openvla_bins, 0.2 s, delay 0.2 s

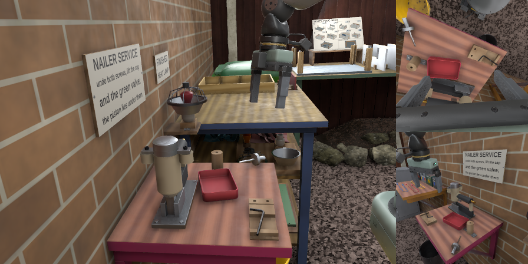R 170 -79 797, -8 98 18, 35 20 -91, 110. Camera 441, -6 -95 -32

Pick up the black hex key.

124 153 121 111 194 133 255
